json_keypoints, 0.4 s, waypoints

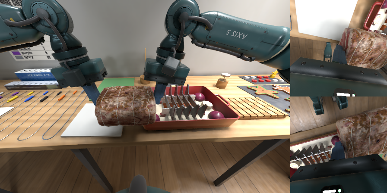R 372 -57 151, -1 17 -99, 0 99 17, 0. L 371 133 153, -1 -16 -99, 1 -99 16, 0. Base. Head -3 34. Camera 119 -5 339, 82 -5 -57, -5 -100 0
{"right": {"points": [372.6, -77.0, 269.1, 371.8, -66.7, 149.1, 371.8, -47.0, 152.5]}, "left": {"points": [372.1, 151.2, 271.6, 371.3, 122.6, 154.6, 371.1, 142.4, 151.5]}, "base": [0.0, 0.0, 0.000], "head": [-0.055, 0.600]}

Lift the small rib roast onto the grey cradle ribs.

{"right": {"points": [333.5, -141.5, 286.0, 332.9, -125.9, 166.6, 332.9, -106.4, 170.8]}, "left": {"points": [332.3, 76.1, 287.5, 332.2, 41.5, 172.2, 332.3, 61.1, 168.0]}, "base": [0.2, 0.1, 0.000]}
